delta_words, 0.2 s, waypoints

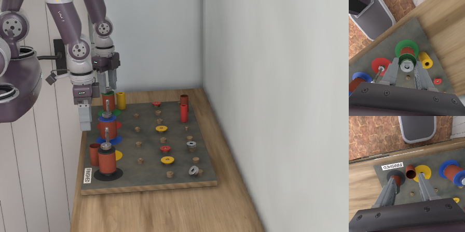R -268 636 1459, 0 100 0, -10 0 100, 52. L -253 679 1861, 1 100 0, 62 -1 78, 39. Base. Camera 798, -1 39 92, 100 2 0

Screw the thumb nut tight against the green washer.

R right 0 L away 1 ccw 28 B500500500
